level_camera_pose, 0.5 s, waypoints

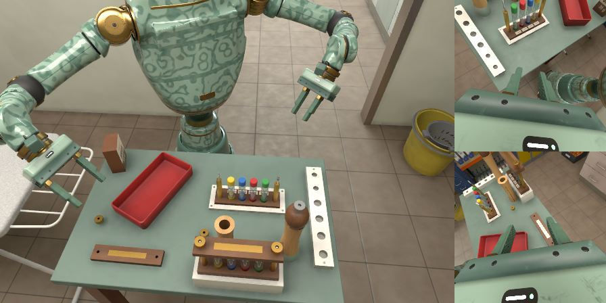R -328 571 401, 67 66 -33, -45 1 -89, 65. L 202 635 710, -49 77 -41, -64 0 77, 33. Base. Camera 808, -2 75 66, 100 3 0
R418643350567566467455501411065 L550659427451577459436500577033 B500500500

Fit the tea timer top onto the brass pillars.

R427690337550586495491500400065 L550659427450577459437500577033
